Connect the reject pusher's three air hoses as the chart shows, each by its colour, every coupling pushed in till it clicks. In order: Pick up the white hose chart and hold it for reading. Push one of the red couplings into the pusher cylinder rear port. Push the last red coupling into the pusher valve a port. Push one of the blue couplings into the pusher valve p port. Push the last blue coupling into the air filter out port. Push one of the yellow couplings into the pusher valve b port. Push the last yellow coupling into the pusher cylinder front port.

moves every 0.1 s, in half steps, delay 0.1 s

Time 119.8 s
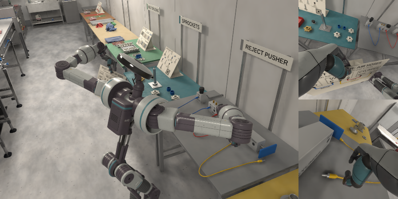C531 R633802577499600500531500405017t524531633i526585635m509554592e611710499 L404723745509571430436450442000t520451652i527434654m506433655e325682673

R512508533500474500500 Lt503469485
R516510535500472500500
R516514535500470500500
R514518534501472498500
R509530525501478498500
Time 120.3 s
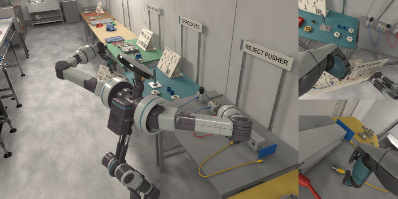C531 R637804585499600499552500415017t524531633i526585635m509554592e613710504 L404723746508571430436450442000t520451652i527434654m506433654e325682673

R506538516503486499500e505506519
R504538506
R501528503
R498522499
R501512498
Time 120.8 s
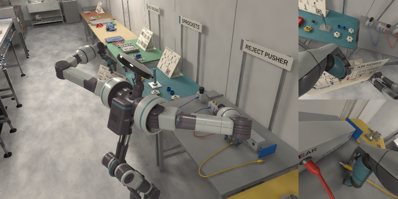C531 R638813588499600500559500420017t524531633i526585635m509554592e614711508 L404723746508571430436450442000t520451652i527434654m506433654e325682673

R501506498
hold
hold
Ri499501501
hold
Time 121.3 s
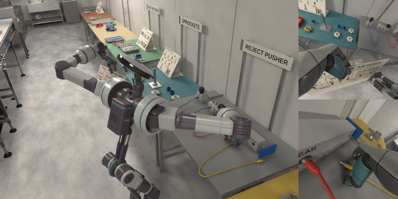C531 R638813588500600500559500420017t524531633i526584635m509554592e614712508 L404723746509571430436450442000t520451652i527434654m506433654e325682673

Rt500503500i500497501
R500502500t500505500i501496501
Ri501496501
Rt500503500i501495500
Rt500502500i500495500
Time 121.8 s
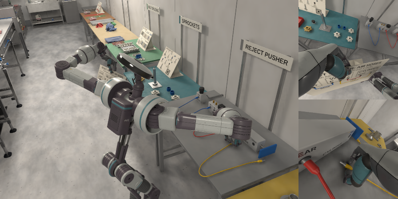C531 R638813588500600500559500419011t524536633i526580635m509554592e614712508 L404723745509571430436450442000t520451652i527434654m506433654e325682673

R500504500i500495500
Rt500502500i500496501
Rt500503500i501496501
R500504500t500503500i501496501
Rt499504500i500496501
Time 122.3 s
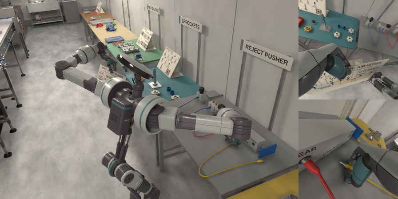C531 R638814588500600500559500419004t524539633i527573635m509554592e614712508 L404723745509571430436450442000t520451652i527434654m506433654e325682673

Rt500503498i500498499
Rt501510495i501492495m500500497
Rt503517491i503486491m500499496
Rt502518491i503484491
R498496499t502518492i503483492m500500496
